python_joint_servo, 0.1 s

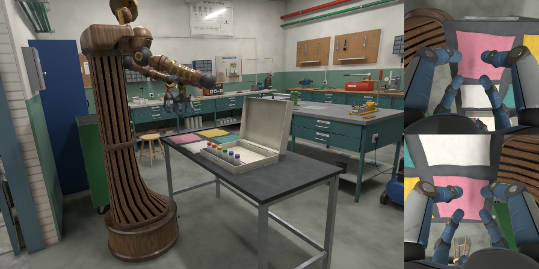R joints 42 68 -107 133 63 -94 -41, 429 -70 247, 0 0 -100, -70 71 0, 52, tips 0 -36 178, 36 0 179, 0 36 179, -36 0 179. L joints 57 81 -114 138 65 -81 -50, 432 188 249, 0 0 -100, 71 71 0, 56, tips 0 37 179, 38 0 179, 0 -38 179, -38 0 179. Torso joints 524. Base. Camera -395 -1847 590, 47 85 -26, 87 -49 -5
right.servo_j([0.730, 1.194, -1.860, 2.323, 1.098, -1.632, -0.715])
right.gripper.move(0.052)
right.move_thumb(0.000, -0.036, 0.178)
right.move_index(0.036, 0.000, 0.179)
right.move_middle(0.000, 0.036, 0.179)
right.move_ring(-0.036, 0.000, 0.179)
left.servo_j([0.989, 1.411, -1.992, 2.406, 1.138, -1.417, -0.870])
left.gripper.move(0.056)
left.move_thumb(0.000, 0.037, 0.179)
left.move_index(0.038, 0.000, 0.179)
left.move_middle(0.000, -0.038, 0.179)
left.move_ring(-0.038, 0.000, 0.179)
torso.move(0.524)
base.move(0.000, 0.000, 0.000)

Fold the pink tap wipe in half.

right.servo_j([0.732, 1.194, -1.860, 2.324, 1.098, -1.631, -0.716])
right.move_middle(0.000, 0.035, 0.178)
right.move_ring(-0.036, 0.000, 0.178)
left.servo_j([0.988, 1.411, -1.992, 2.406, 1.138, -1.418, -0.868])
left.move_thumb(0.000, 0.038, 0.179)
left.move_index(0.039, 0.000, 0.179)
left.move_middle(0.000, -0.037, 0.178)
base.move(0.001, 0.017, 0.000)
